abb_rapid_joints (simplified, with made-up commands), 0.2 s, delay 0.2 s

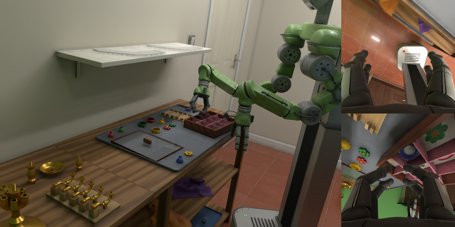R joints 8 2 43 71 156 144 -65, 540 -133 95, 9 51 -86, -96 -18 -21, 23, tips 18 -20 146, 18 19 146, -18 19 146, -18 -19 146. L joints 4 -55 89 78 121 146 -153, 363 218 86, 0 0 -100, 0 -100 0, 126, tips 18 74 147, 18 -74 147, -18 -74 147, -18 74 147. Torso joints 708. Base. Camera 688 1586 657, 1 -95 -33, -99 -4 11
T_ROB_R: MoveAbsJ [8.1,2.1,42.7,71.1,156.3,144.0,-65.1], v10, fine, tool0;
T_ROB_R: g_MoveTo 23.3;
T_ROB_R: Set_thumb [18.4,-20.1,146.1];
T_ROB_R: Set_index [18.4,19.1,146.4];
T_ROB_R: Set_middle [-18.4,18.8,146.2];
T_ROB_R: Set_ring [-18.4,-18.7,146.2];
T_ROB_L: MoveAbsJ [4.0,-55.2,89.0,77.9,121.5,145.9,-152.6], v10, fine, tool0;
T_ROB_L: g_MoveTo 126.1;
T_ROB_L: Set_thumb [18.4,74.0,146.6];
T_ROB_L: Set_index [18.4,-74.1,146.5];
T_ROB_L: Set_middle [-18.4,-74.1,146.5];
T_ROB_L: Set_ring [-18.4,74.1,146.5];
Set_torso [707.6];
Set_base [0.0,0.0,0.0];

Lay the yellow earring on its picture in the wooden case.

T_ROB_R: MoveAbsJ [6.3,5.2,36.9,75.4,161.8,132.5,-39.7], v150, fine, tool0;
T_ROB_R: g_MoveTo 25.9;
T_ROB_R: Set_thumb [18.4,-21.2,146.1];
T_ROB_R: Set_index [18.4,20.7,146.4];
T_ROB_R: Set_middle [-18.4,20.4,146.2];
T_ROB_R: Set_ring [-18.4,-20.4,146.2];
Set_base [-0.1,-0.1,0.0];
